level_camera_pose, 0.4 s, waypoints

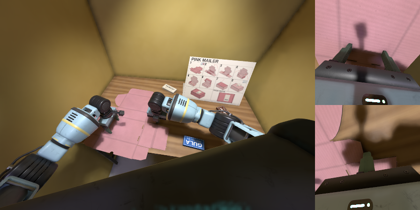R 1 586 361, 2 100 9, 97 0 -24, 0. L -278 591 331, -1 100 0, -23 0 -97, 85. Base. Camera 606, 0 76 65, 100 0 0
R500647340502600509597500476000 L431648333499600500477500403085 B500500500

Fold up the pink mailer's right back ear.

R493636342503599513597500476000 L431650333
